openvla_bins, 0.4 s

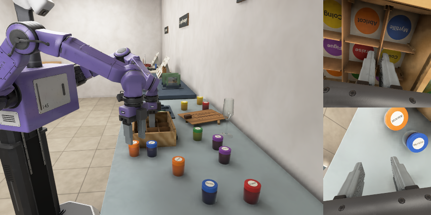R -92 107 747, 1 95 30, 63 -24 74, 51. L -49 84 1078, 1 95 31, -10 -30 95, 14. Base. Camera 434, -1 -95 -30

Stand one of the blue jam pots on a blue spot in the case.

137 129 139 128 128 128 139 128 98 119 128 128 128 37 128 128 128
